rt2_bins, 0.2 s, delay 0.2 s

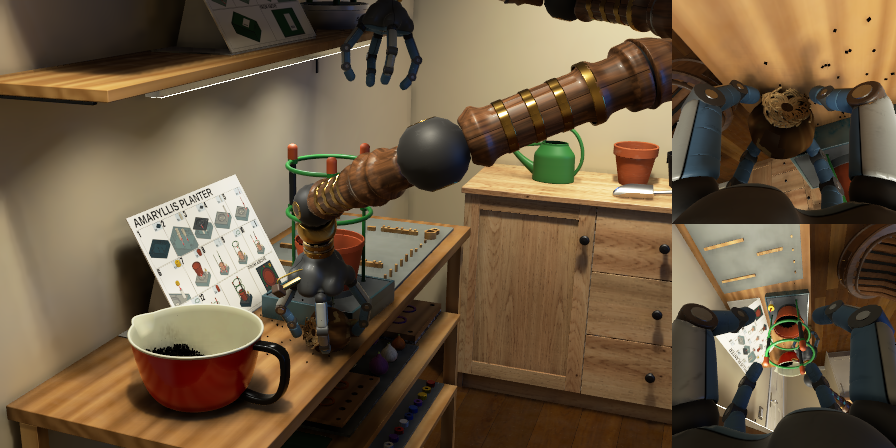R 816 -324 496, 5 25 -97, -57 80 18, 109, tips 0 -65 179, 64 0 179, 0 64 179, -64 0 179. L 763 119 47, 0 -21 -98, 94 33 -7, 100, tips 0 60 179, 57 0 179, 0 -60 179, -58 0 179. Base. Camera 117 1671 775, 36 -89 -29, -93 -37 0

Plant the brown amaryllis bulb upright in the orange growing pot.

0 128 128 128 128 128 128 112 128 128 128 128 128 128 128 128 128 128 128 128 128 128 128 128 128 128 124 128 128 128 124 128 128 128 128 128 131 128 128 128 128 128
